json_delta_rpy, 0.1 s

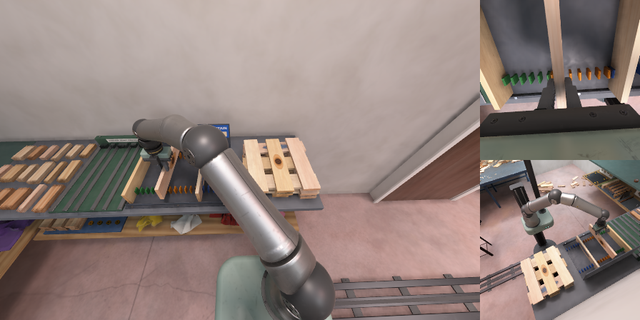R 497 485 150, 0 3 -100, 0 -100 -3, 15. Base. Camera 11 148 739, 67 -2 -74, -3 -100 0

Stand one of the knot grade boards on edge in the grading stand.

{"arm": {"position": {"x": 4.9, "y": 1.5, "z": -12.7}, "rotation": {"roll": -0.1, "pitch": 0.0, "yaw": 0.2}, "grip": 0.00}}
